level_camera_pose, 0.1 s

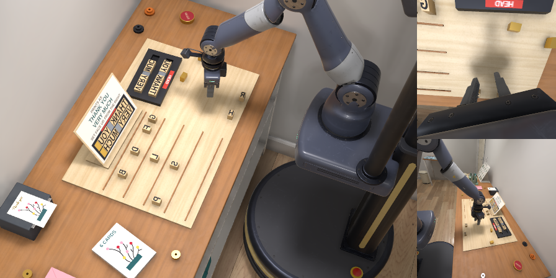R 67 1532 1195, -1 100 1, 0 -1 100, 36. Base. Camera 1617, 3 84 55, 100 -4 0
R517883549499600501500499600036 B500500500

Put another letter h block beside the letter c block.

R528883541500600501525499597036
